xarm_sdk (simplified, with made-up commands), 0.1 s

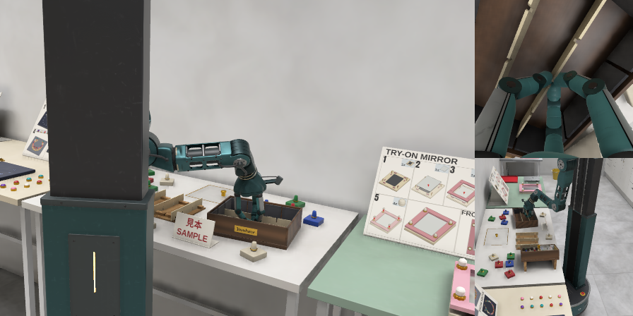R 166 -377 42, 0 -14 -99, -94 35 -5, 0, tips 0 -10 153, 6 4 151, -6 3 150. Base. Camera -1104 -286 538, 97 -3 -23, -1 -100 6
arm.set_servo_cartesian([166.2, -377.3, 41.9, -177.1, -7.4, -110.8])
arm.set_gripper_position(0)
arm.move_thumb(0.0, -10.4, 152.5)
arm.move_index(6.1, 3.6, 151.3)
arm.move_middle(-6.1, 3.5, 150.2)
base.move(0.0, 0.0, 0.0)

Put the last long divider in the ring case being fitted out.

arm.set_servo_cartesian([166.1, -377.5, 40.9, -177.0, -7.5, -110.9])
arm.set_gripper_position(20)
arm.move_thumb(0.0, 6.9, 142.8)
arm.move_index(-11.4, -6.6, 138.4)
arm.move_middle(9.5, -5.3, 139.3)
